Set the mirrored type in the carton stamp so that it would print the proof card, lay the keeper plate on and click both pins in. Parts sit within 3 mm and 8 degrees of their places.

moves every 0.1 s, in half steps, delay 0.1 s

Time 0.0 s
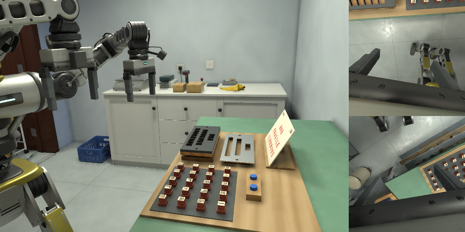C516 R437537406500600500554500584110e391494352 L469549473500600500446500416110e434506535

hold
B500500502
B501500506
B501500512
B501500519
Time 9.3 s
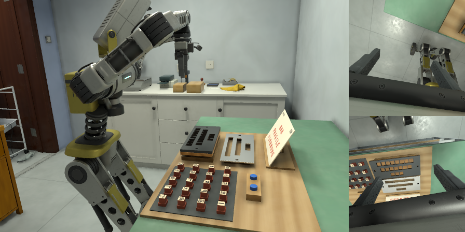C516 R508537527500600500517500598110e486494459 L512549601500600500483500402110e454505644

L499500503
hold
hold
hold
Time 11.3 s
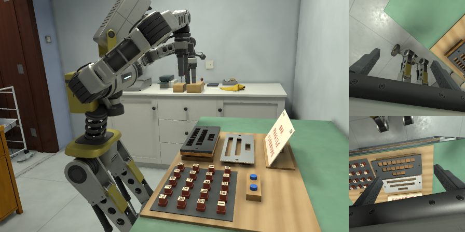C516 R508537525500600500519500598110e485494458 L521562608502598482522482404110e458525650

L538552482492476510500e545562492
Re499498498 L540550470495478511500e553552486
L544546461499482510500e560538482
L545538453503484508500e566532473
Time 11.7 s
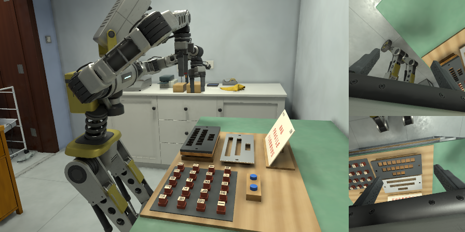C516 R508537525500600500519500598110e485494458 L530573603498597476541479411110e467539648

L544532451507486507500e562526470
L541528453512490504500e563510468
L539518454514492500500e560502464
L537508458514492500500e553492467
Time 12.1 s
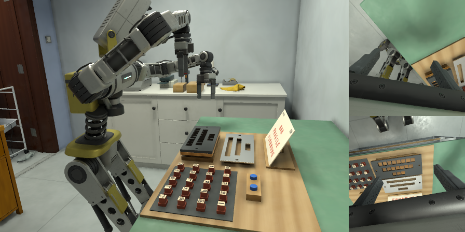C516 R508537525500600500519500598110e485494458 L540580592496598483550487414110e482544641

L532506464516492499500e545484470
L530502473517492496500e537486473
L526498478514494496500e533486473
L519496482511496495500e526488478
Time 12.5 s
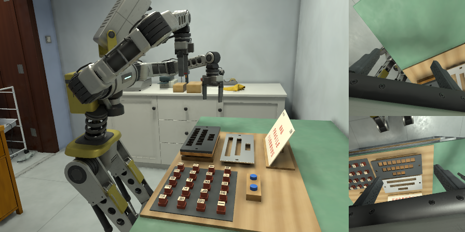C516 R508537525500600500519500598110e484494458 L547581585498600494555497416110e493541634

L514498488508498497500e515488487
L508498494505498497500
hold
hold
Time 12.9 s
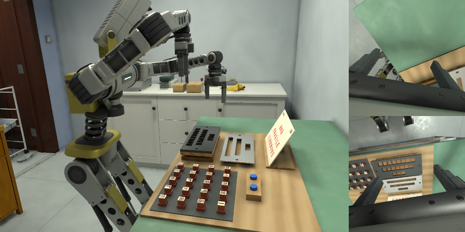C516 R508537525500600500519500598110e484495458 L549580583500600500556500417110e497539631

hold
R498510479500508500496 L500496500501500502470
R496522455500518500489 L500492500
R495534424500530500500 L502492499500502500500
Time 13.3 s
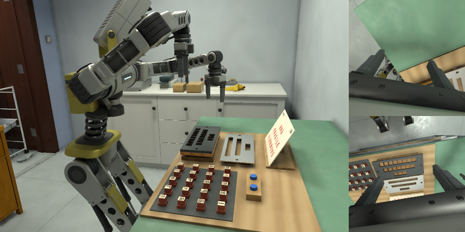C516 R507539522500600500523500597099e484495456 L549580583500600500556500417080e497539630

R493544404500538500492
R491548393500542500500e468516399 L500500500
R491548390500544500492e459518403
R491550390500544500500e453524409
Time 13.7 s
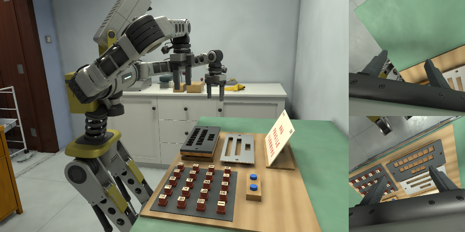C516 R506548501500600500550500587083e480498437 L549579583500600500556500417080e497538630

R492550392498544501492e449532414
R492550392498544501500e445536419
R491550390500544500492e437538424
R491548390500542500500e432540430
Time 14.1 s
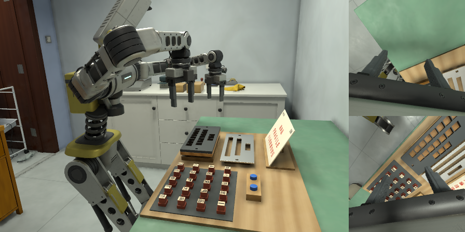C516 R504560477500600500576500565067e468505417 L549579583500600500556500417080e497538630

R491548390500542500492e429544437
R491550390498544501500e430546446
R490550391498544501492e431546455
R492550392498544501500e431546462
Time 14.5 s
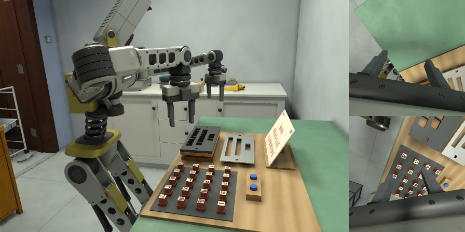C516 R502571452500600500593500536051e453515403 L549579583500600500556500417080e497538630

R492550392500544500492e431546469
R491550390500544500500e437542477
R491550390498542501493e443536483
R494550394497542499500e452532489
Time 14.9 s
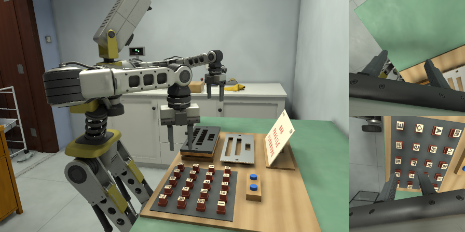C516 R500582428500600501600500503036e437525395 L549579583500600500556500417080e497538630

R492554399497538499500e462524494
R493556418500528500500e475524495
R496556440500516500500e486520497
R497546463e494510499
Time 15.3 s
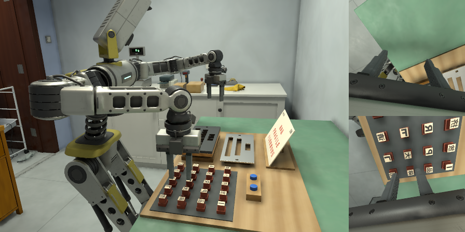C516 R499594408500600501597501478036e429531394 L549579583500600500556500417080e497538630

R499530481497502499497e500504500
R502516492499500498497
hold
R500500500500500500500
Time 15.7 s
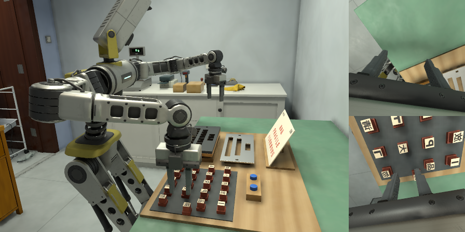C516 R499600404500600500597500476033e428533394 L549579583500600500556500417080e497538630

hold
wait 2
R501474502
R500446500
R498426494
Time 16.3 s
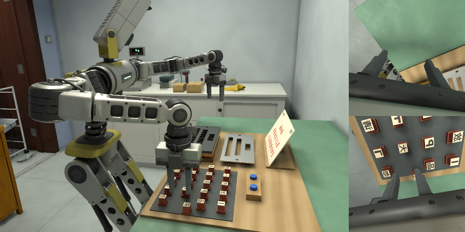C516 R499598404500600500597500476033e428532394 L549579583500600500556500417080e497538630

R496422486
R496440483
R497462485
R498482489
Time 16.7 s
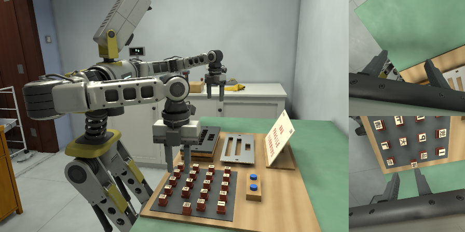C516 R498583402500600500597500476033e426531394 L549579583500600500556500417080e497538630

hold
hold
hold
R503526501500502500500
